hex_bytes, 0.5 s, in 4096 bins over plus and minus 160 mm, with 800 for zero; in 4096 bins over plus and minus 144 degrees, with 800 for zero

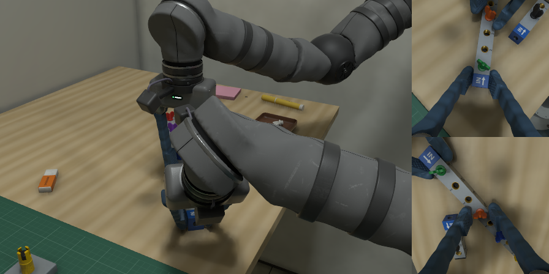R -34 364 595, 0 100 1, -95 0 33, 29. L -12 387 487, -11 81 58, 98 0 19, 24. Camera 1207, 1 46 89, 100 -1 0

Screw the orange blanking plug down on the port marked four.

7F97FD8077FB805552C41800800800800800800FFF
